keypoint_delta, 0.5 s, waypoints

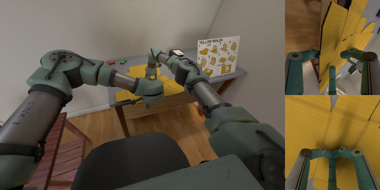R 60 497 630, -4 99 13, 13 13 -98, 0, tips 0 -7 131, 6 3 130, -5 3 130. L 34 433 391, -2 80 60, -82 -36 45, 43, tips 0 30 133, 25 -14 132, -26 -15 133. Base. Camera 505, 0 73 68, 100 0 0

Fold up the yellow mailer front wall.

R540473441509506457516499458t500509494i487493490m513493490 L504569489496498502503501497t500500500i502499501m500500499 B500500500
